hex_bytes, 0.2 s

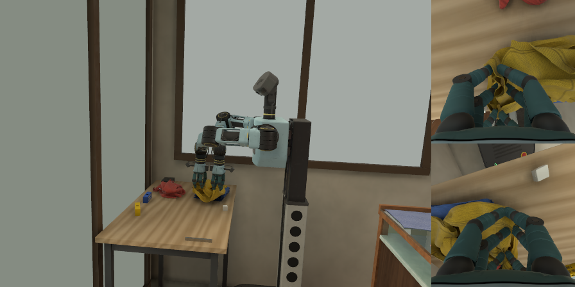R 36 553 1842, 0 100 0, -35 0 -94, 0, tips 19 -2 131, 19 7 133, -19 21 132, -19 6 127. L -72 555 1878, -1 100 0, 35 0 94, 0, tips 19 -3 129, 19 -18 132, -19 -8 132, -19 7 128. Base. Camera 1450, 1 16 99, 100 -4 0

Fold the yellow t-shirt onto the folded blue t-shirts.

7F98127FF800800800FFF800800800800800800800800800800800800800800800800800800FFF800800800800800800800800800800800800800800800
